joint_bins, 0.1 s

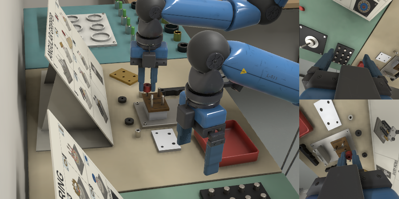R joints -5 19 82 0 -101 -74, 547 -173 96, 0 0 -100, 98 -18 0, 21. L joints 0 18 95 0 -114 14, 533 217 163, 0 0 -100, 24 -97 0, 94. Torso joints 803. Base. Camera 819 961 770, -20 -83 -52, -98 22 4

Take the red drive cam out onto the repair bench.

130 133 116 128 135 167 0 128 128 129 128 128 128 255 128 128 128 128
